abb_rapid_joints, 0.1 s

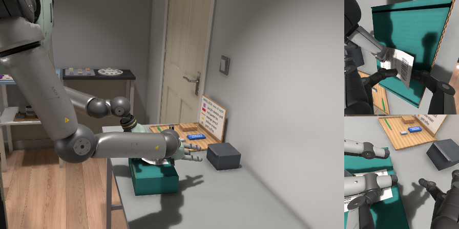R joints 20 6 -26 68 -47 -26 82, 572 65 100, 31 69 -65, 95 -24 19, 76, tips 0 -48 145, 23 102 129, 0 46 146, -23 102 129. L joints -2 14 -44 105 35 -71 11, 464 88 97, 46 0 -89, -89 0 -46, 21, tips 0 23 129, 23 -101 131, 0 -15 130, -23 -100 131. Torso joints 935. Base. Camera 252 -997 695, 25 90 -35, 97 -24 8
T_ROB_R: MoveAbsJ [19.7,6.4,-26.1,68.2,-47.5,-26.4,81.9], vmax, fine, tool0;
T_ROB_R: g_MoveTo 76.3;
T_ROB_R: Set_thumb [0.0,-47.7,144.8];
T_ROB_R: Set_index [23.0,102.3,128.9];
T_ROB_R: Set_middle [0.0,46.3,146.3];
T_ROB_R: Set_ring [-23.0,102.3,128.9];
T_ROB_L: MoveAbsJ [-2.3,14.3,-43.9,105.2,35.3,-70.9,10.7], vmax, fine, tool0;
T_ROB_L: g_MoveTo 21.2;
T_ROB_L: Set_thumb [0.0,23.4,128.6];
T_ROB_L: Set_index [23.0,-100.8,130.9];
T_ROB_L: Set_middle [0.0,-15.5,130.4];
T_ROB_L: Set_ring [-23.0,-99.9,131.4];
Set_torso [935.1];
Set_base [0.0,0.0,0.0];

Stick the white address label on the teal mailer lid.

T_ROB_R: MoveAbsJ [18.9,6.6,-26.6,68.9,-45.9,-26.7,80.8], vmax, fine, tool0;
T_ROB_R: g_MoveTo 77.6;
T_ROB_R: Set_thumb [0.0,-48.8,145.0];
T_ROB_R: Set_index [23.0,102.1,129.1];
T_ROB_R: Set_ring [-23.0,102.1,129.1];
T_ROB_L: MoveAbsJ [-2.4,15.6,-45.6,106.7,37.2,-71.5,10.8], vmax, fine, tool0;
T_ROB_L: g_MoveTo 22.7;
T_ROB_L: Set_thumb [0.0,23.3,129.0];
T_ROB_L: Set_index [23.0,-102.4,129.0];
T_ROB_L: Set_middle [0.0,-15.9,130.6];
T_ROB_L: Set_ring [-23.0,-101.9,129.7];
Set_base [0.1,-0.1,0.0];
